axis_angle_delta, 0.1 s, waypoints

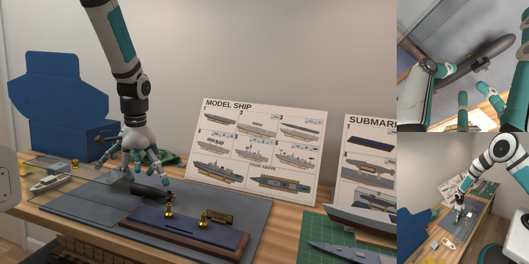R 585 41 78, 7 0 -100, 100 7 7, 48, tips 0 -30 147, 112 -36 130, 19 27 147, -19 26 147, -112 -36 130. Camera -43 -455 421, 87 43 -26, 45 -89 5

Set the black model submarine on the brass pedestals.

position: 0.0 0.0 -0.4; gripper: 4.8; thumb: 0.0 -0.1 0.0; index: 0.0 0.0 0.1; middle: 0.1 0.0 0.1; ring: 0.0 0.0 0.0; little: 0.0 0.0 0.0
